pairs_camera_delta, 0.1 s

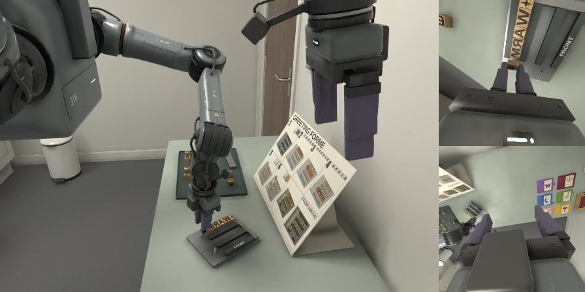R 147 -21 399, 17 88 44, 5 44 -90, 94. L -48 223 956, -6 83 55, 58 48 -66, 21. Base. Camera 697, -2 -89 -45

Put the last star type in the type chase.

R: position x=+0 y=+0 z=+0 | L: position x=+0 y=+4 z=+2 rotation rx=-0.1 ry=-0.2 rz=-0.1 grip=-9 | base forward=+0 left=+0 turn_left=+0.0
